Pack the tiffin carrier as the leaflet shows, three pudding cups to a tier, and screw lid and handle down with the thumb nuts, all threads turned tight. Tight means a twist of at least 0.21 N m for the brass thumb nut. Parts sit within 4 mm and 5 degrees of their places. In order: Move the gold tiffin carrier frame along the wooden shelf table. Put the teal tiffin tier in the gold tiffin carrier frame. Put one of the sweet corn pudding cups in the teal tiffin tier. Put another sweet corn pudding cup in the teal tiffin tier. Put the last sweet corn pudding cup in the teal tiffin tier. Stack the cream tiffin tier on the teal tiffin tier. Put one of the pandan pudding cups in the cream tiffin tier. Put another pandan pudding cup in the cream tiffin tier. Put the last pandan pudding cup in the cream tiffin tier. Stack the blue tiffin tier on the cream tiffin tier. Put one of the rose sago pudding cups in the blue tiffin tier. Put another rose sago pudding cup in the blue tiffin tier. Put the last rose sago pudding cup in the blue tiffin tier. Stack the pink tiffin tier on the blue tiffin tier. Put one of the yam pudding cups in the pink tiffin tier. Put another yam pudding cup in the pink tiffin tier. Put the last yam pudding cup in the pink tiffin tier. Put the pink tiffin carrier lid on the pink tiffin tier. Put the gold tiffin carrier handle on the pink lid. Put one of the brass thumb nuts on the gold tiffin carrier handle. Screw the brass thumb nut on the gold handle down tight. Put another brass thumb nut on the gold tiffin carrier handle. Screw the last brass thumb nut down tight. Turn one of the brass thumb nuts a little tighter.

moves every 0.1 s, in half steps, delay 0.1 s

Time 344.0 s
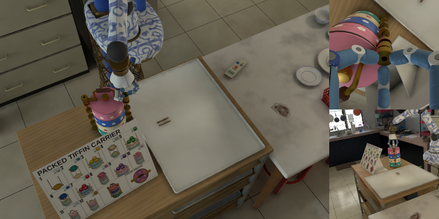C557 R460790459500600500575500434017t500483634i514509634m486508633e457699536

R499508502500432500500
R500514500500484500500
R501512498500546500500
R502508501500596500500
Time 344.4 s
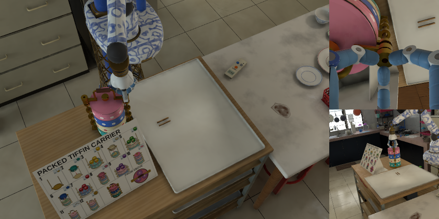C557 R460791459500600500593500464016t500484632i514507632m486508632e456699535

R500508500500616500500t500500501i500501501m500501501
R500508500502620501500
R501508498502620499500
R501506498501604498500t500500502i500502502
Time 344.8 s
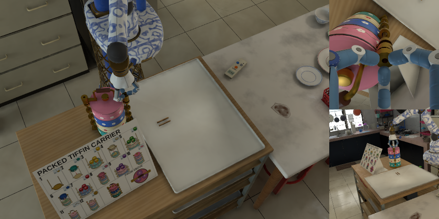C557 R460791459500600500535500406015t500484632i514507632m487508632e460699535

R501498498500522500500m499501502
R501492498499434502500
R500492500500392500500m499500501
R499496502500382500500i500500499
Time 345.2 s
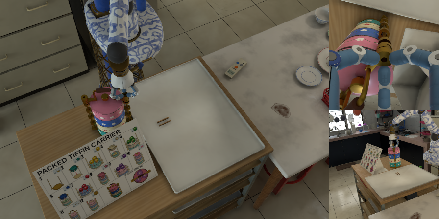C557 R460791459500600500539500408016t500484633i514509633m486509633e458699536

R500498500500382500500t500500499i500499499m500500499
R500500500500390500500m500500499
R500500500500432500500
R500500500500476500500
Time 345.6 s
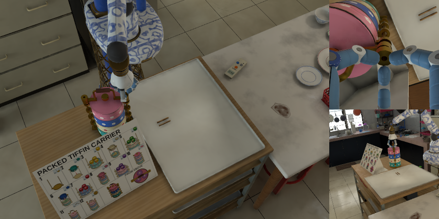C557 R460790459500600500594500466016t500484633i514508633m486508633e455699536

hold
hold
R500508500
R500516500500510500500
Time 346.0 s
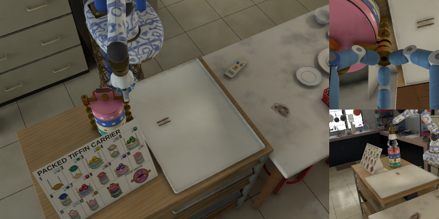C557 R460790459500600500596500471016t500484633i514508633m486508632e455699535

R500512500500550500500
R500508500500592500500
R500508500500612500500t500499501e525502499
R500508500500618500500m499499501
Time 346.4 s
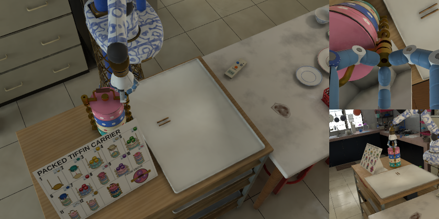C557 R460791459500600500572500431015t500485632i514507632m487509632e458699535

R500508500502618501500t500499502i500501502m499499502
R500506500502600499500
R500500500500520500500
R500492500500434500500i500502502
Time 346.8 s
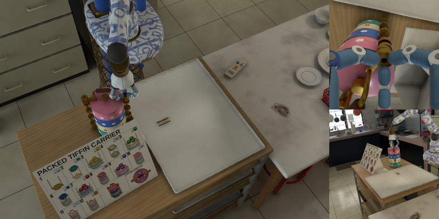C557 R460791459500600500508500400015t500485632i514507632m487508632e461699535

R500492500500392500500t500499502
R500496500500384500500t500499500i500501500
R500500500500384500500t500500499i500499499m500500499
R500500500500392500500i500499499
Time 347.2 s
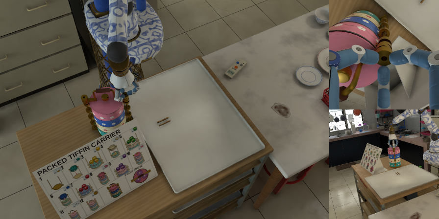C557 R460790459500600500576500435017t500483634i514509634m486508633e457699535

R500508500498434499500
R500514500500486500500
R500510500500546500500
R500510500500592500500
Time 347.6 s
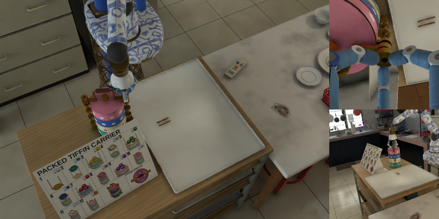C557 R460791459500600500593500464016t500484632i514508632m486508632e456699535

R500508500502612501500
R500508500502618499500
R500508500500618500500m500501501
R500506500500604500500t500500502i500502502m500501502
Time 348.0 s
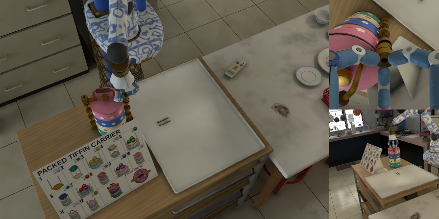C557 R460792459500600500537500407015t500484632i514507632m486508632e460699535

R502500501500522500500t500499502
R500492500500434500500
R500492500500394500500
R500496500500384500500
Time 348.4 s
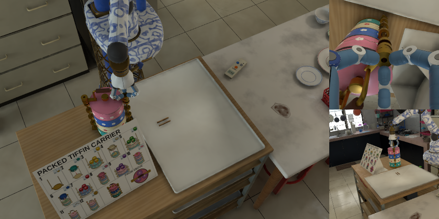C557 R460791459500600500541500409016t500484633i514509633m486509633e458699536

R500500500500384500500t500500499i500499499m500499499
R500500500500392500500
R500498500500434500500
R500498500499478502500
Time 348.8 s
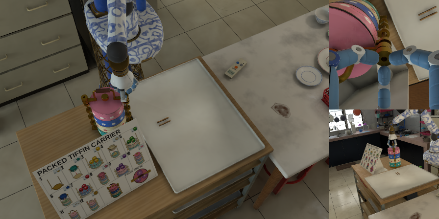C557 R460790459500600500594500466016t500484633i513508633m486508633e455698535

R500500500
R500500500500500500500
hold
Rt500497500i503502500m497502500
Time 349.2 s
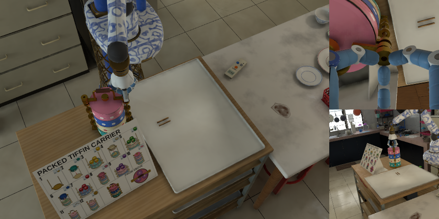C557 R460790459500600500596500471016t500484632i513508632m486508633e455698535

Rt500492500i508504500m492505500
Rt500492500i508504500
hold
hold
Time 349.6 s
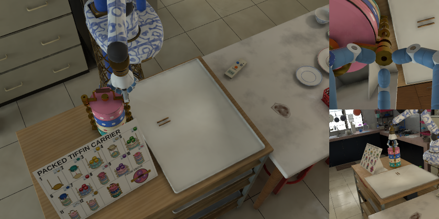C557 R460790459500600500596500470031t500476632i520511632m480512632e455698535

Ri501501500
R500502500
R500510500500502500500
R500518500500504500500
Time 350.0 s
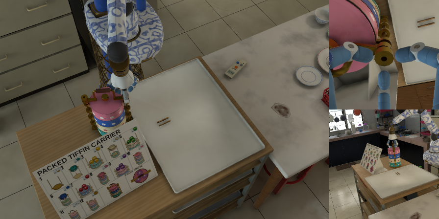C557 R460791459500600500595500470034t500475632i522512632m478512633e455699535

R500522500500504500500
R498520499500504500500
hold
R500502500
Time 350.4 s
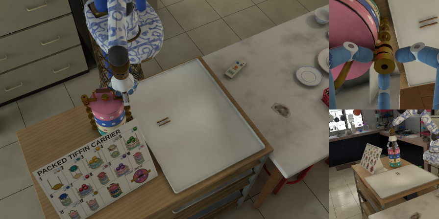C557 R460795459500600500595500467034t500475632i522513632m478512633e456699534

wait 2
Rt500503500i498499500m502499500
Rt500509500i493496500m507496500
Rt500502499i498499499m502499499
Rt500505497i492495495m508495495
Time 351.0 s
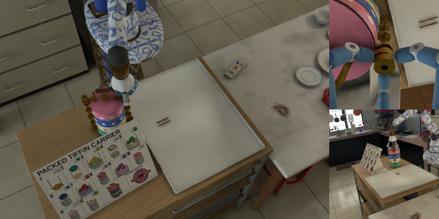C557 R460795459500600500595500467029t500478632i520511633m480511633e456699534

Rt500510493i486492489m514492489
Rt500515491i481489485m519489485
R499498502500506500500t500513492i483490487m517491487
R499500502500534500500t500512493m517491488e512500501
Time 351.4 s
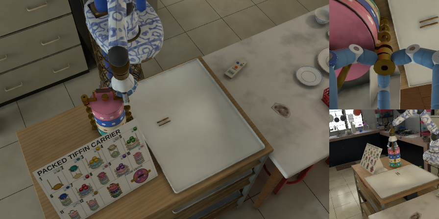C557 R460795459500600500594500467020t500482630i516509630m484508630e456699534

R502500501500564500500
R502500501500578500500
R502500501500580500500
R502500501500580500500
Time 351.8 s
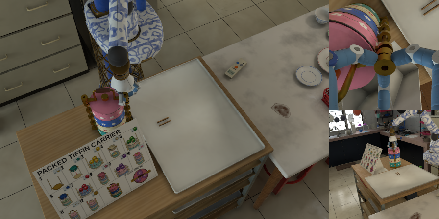C557 R460796459500600500569500427020t500482631i517509630m485509630e459700534

R502500501500580500500
R502500501500580500500
R502500501500576500500
R502500501500546500500
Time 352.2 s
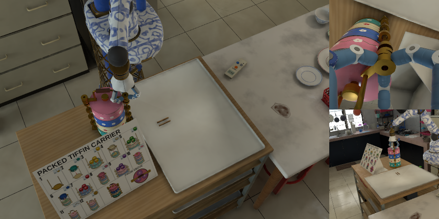C557 R460796459500600500515500401020t500482631i517509630m485509630e462700534

hold
R502500499500502500500
hold
hold
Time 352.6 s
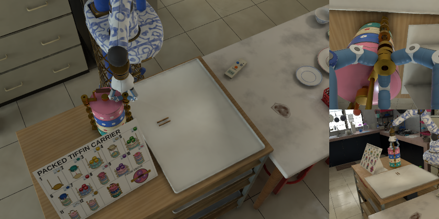C557 R460796459500600500501500400020t500482631i517509630m485509630e462700534

Rt500509494i486493491m512493492
Rt500503499i495497498m505497498
Rt500499500i500500501m500500501
Rt500499500i501501500m499501500
Rt500499499i501501499m499501499
Rt500498499i502501499m499501499
hold
Rt500499500
R500500500500492500500i499500500
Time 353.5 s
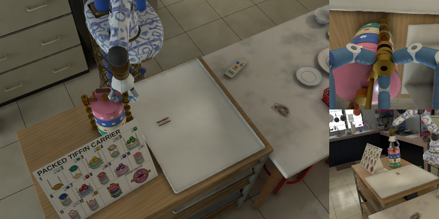C557 R460796459500600500501500400027t500478630i520510630m482510630e462700534

R500496500500454500500i499500500
R500494500500414500500
R499496502500396500500
R499498502500394500500
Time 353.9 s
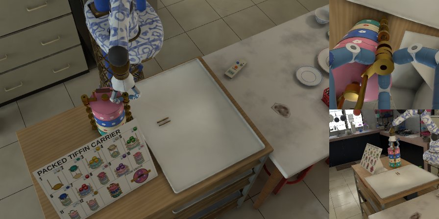C557 R460795459500600500544500410027t500478631i519510630m482511631e459699534

R500500500500394500500m499500500
R500502500500400500500
R500502500500438500500
hold
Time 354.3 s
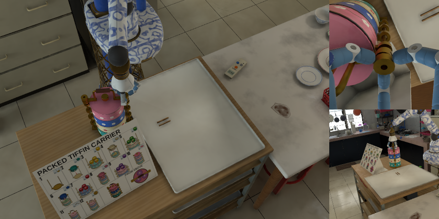C557 R460795459500600500593500464027t500478631i519510630m481511631e456699534

R500500500500498500500t500499501i501500501m500501501
hold
Rt500502502i500500502m500500502
Rt500504501i497499501m503498501
Rt500505501
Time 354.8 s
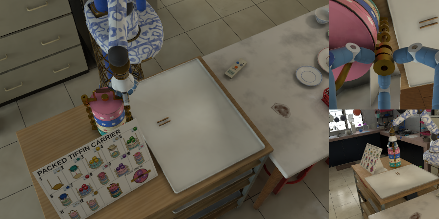C557 R460795459500600500594500467026t500479632i519510632m482511632e456699534

Rt500504500i496498500m504497500
Rt500502498i497498498m503498498
Rt500507494i489494492m511493492
Rt500513490i482490485m518489485
Rt500514490i480489484m519489484
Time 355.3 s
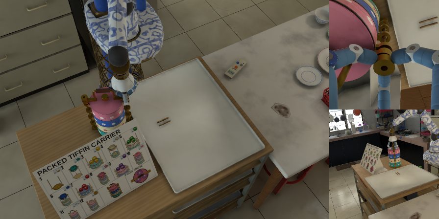C557 R460796459500600501594500467021t500482631i517509631m484509631e456699534

R500498500498504499500i481490486m519489485
R501498498498534499500t500513492i482491487m518489486
R501498498500564500500i482492487
R500498500502578501500i481493487
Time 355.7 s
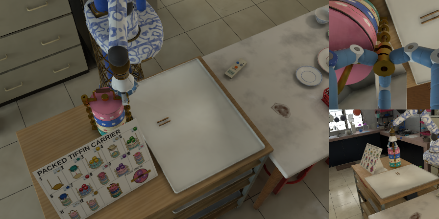C557 R460796459500600500583500445020t500482631i517507631m485510631e457699534

R500498500500580500500
R500498500500580500500
R500498500500580500500e520504502
R500498500501580498500
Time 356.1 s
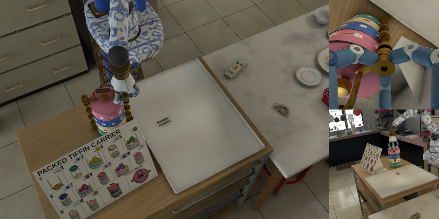C557 R460796459500600500537500407020t500482631i517506631m485510631e460700534

R500498500500576500500i480495487m516487486
R500498500500548500500
hold
hold
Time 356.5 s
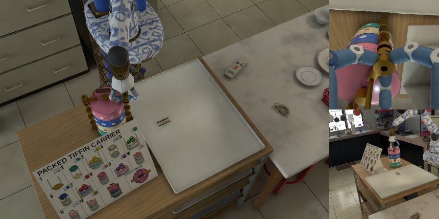C557 R460796459500600500502500400020t500482631i518506631m486511631e462700534

hold
Rt500510494i483496490m513490490
Rt500503498i494498497m505496497
Rt500499500i500499500m501500500
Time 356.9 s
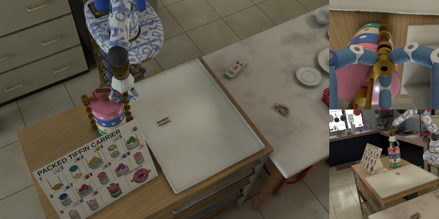C557 R460796459500600500502500400022t500481632i519507632m485511632e462700534

Rt500499500i501500500m499500500
Rt500498500i501501500m499501500
Rt500498499i501501499m498501499
Rt500497499i502502499m498501499
hold
R500500500500494500500t500499500i501501500
R500498500500456500500t500499501i500502501m498500501
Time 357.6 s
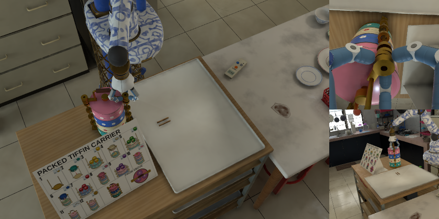C557 R460795459500600500502500400029t500477631i521509631m482513631e462700534

R500494500500414500500
R500494500500396500500t500499501i500502501m498499501
R498498499500394500500i500502501
R500502500500394500500
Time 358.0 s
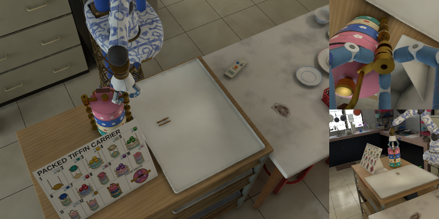C557 R460795459500600500561500421031t500476632i521510632m480512632e458700534

R500502500500400500500
R500502500500438500500
R500500500498480499500
hold
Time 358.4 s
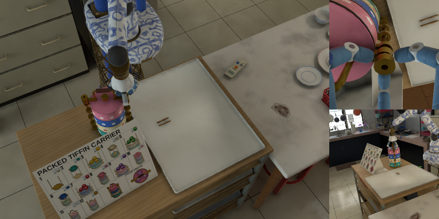C557 R460795459500600500594500467031t500476632i521512632m480512632e456699534

R500498500500500500500
R500500500
Rt500503500i498499500m502499500
Rt500505500i493496500m504498500
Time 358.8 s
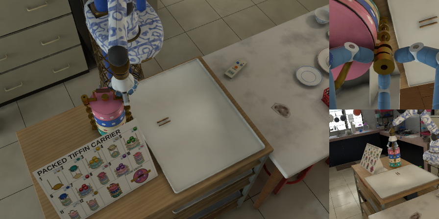C557 R460795459500600500594500467031t500476632i521512632m480512632e456699534

Ri496498500
Rt500504500i496498500m504498500
Rt500501499i496498498m503498499
Rt500507495i488494492m511494493
Rt500512491i482490485m517490486
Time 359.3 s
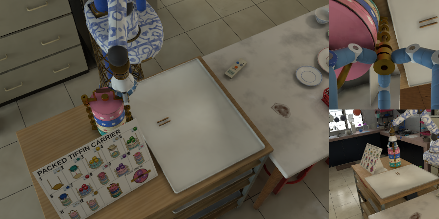C557 R460795459500600500594500467024t500480633i517510633m483510633e456699534

Rt500512492i483490486
Ri483491487m516491488
Ri483491488
R500496500500504500500
R500498500500522500500
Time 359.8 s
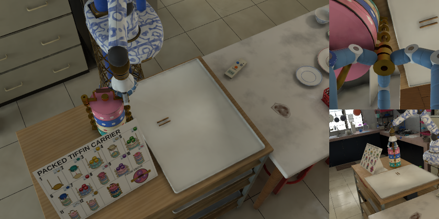C557 R460796459500600500594500467020t500481631i516509631m484509631e456700534

R500500500500540500500
R500500500500550500500t500512492i481490485m517490487
R500498500500552500500t500513492i480492485m516488486
R500498500500552500500t500511494i481495488m513488489
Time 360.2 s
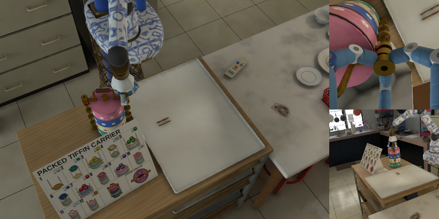C557 R460796459500600500580500440020t500482631i517505631m487512631e458700534

R500498500500552500500t500511493i479496487m513486488
R500498500500550500500t500512493i478497486m513484487
R500498500500550500500i478499487m512482487
R500498500500552500500i477501487m511481487
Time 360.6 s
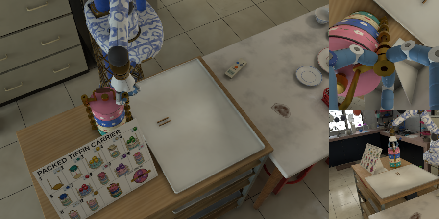C557 R460796459500600500552500415020t500482631i518501630m489514630e459700534

R500498500500554500500
R498498499500552500500i477503487m510479487
R498498499500548500500
R498498499500532500500i477503486m510478486
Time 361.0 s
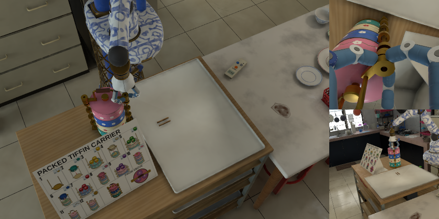C557 R460796459500600500516500401020t500482631i517501631m489514630e461700534

Rt500512492i476504486
Ri476505487m509477486
hold
Rt500509494i481503490m509482489
Rt500503498i494500497m504494497
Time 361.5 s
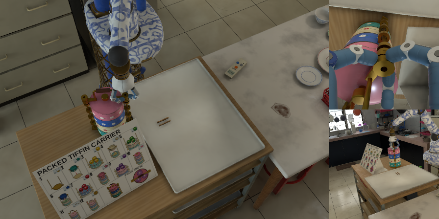C557 R460796459500600500508500400020t500482631i517501631m489514631e461700534

Rt500499500i500500501m500500501
Rt500499500i500501500m499500500
Rt500498500i500502500m497500500
R500500500i500503499
Rt500495501i504506500m494500500
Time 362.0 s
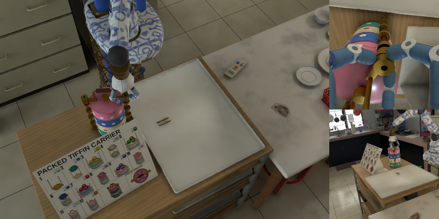C557 R460795459500600500507500400025t500479631i520501631m487516631e461700534

Ri505507500m493500501
Ri504508501m493498501
Ri500507501
R500498500500498500500i498505501m497498501
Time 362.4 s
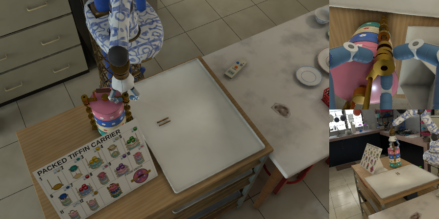C557 R460795459500600500507500400034t500475632i524510632m480514632e461700534

R500484500500484500500
R498466499500468500500
R493446496500472500500m500499500
R484432491500482500500
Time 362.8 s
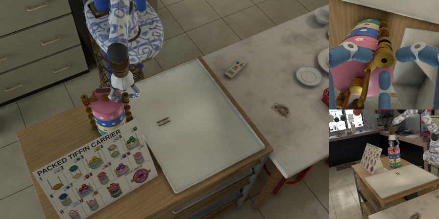C557 R459788458500600500523500403035t500475632i522512632m478513632e460699536

R456430487500494500500
R425438485500506500500
R405458483502510499500
R394482484502510501500
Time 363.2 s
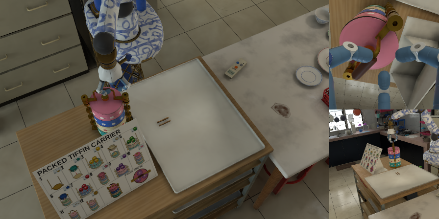C557 R445775455500600500523500403034t500475632i522512632m478512632e455699535

R390506485500510500500
R395522490500508500500
R412544504e481512478
R437560517499500502500
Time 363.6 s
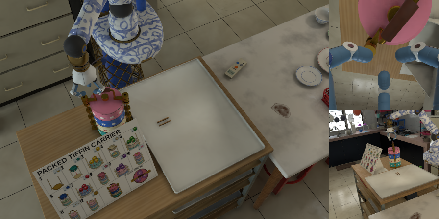C557 R423780454501600501518501402034t500475632i522512632m478512632e449702529

R466556515498498501500
R488544507
R499524502
hold
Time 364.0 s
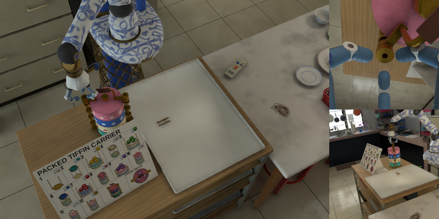C557 R418790456501600500518500402034t500475632i522512632m478512632e448702528

hold
hold
R500510500
R498520501
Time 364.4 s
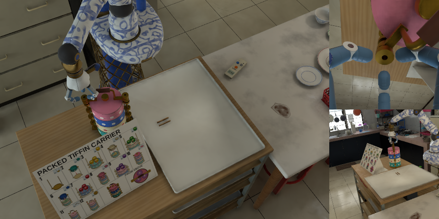C557 R418791456500600500518500402034t500475632i522512632m478512632e448702528

R498524501
R500520500
R500512500502498501500
hold
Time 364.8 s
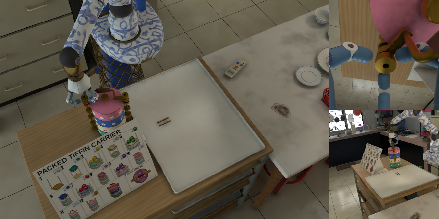C557 R418795456500600500519500402034t500475632i522512632m478512632e448704527

R500500500500500500500
hold
Rt500503500i498499500m502499500
Rt500508500i493496500m507496500
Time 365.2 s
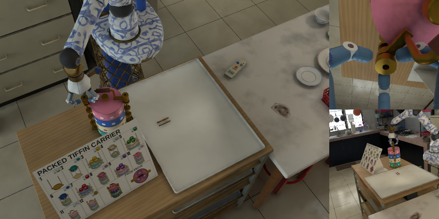C557 R418795456500600500519500402034t500475632i522512632m479512632e448704527

Rt500503500i497498500m503498500
Rt500503498i494497497m506497497
Rt500506495i488494492m511494492
Rt500507495i488493491m511494492
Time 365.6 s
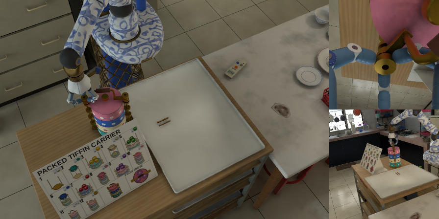C557 R418795456500600500519500402024t500480631i518510632m483510632e448704527

R498498499500506500500t500505498i491495494m507496495
R500498500500534500500t500505497i489495493m508495494
R500500500500564500500t500507497i487494492m510494493
R500500500500578500500t500509495i485494490m512492491
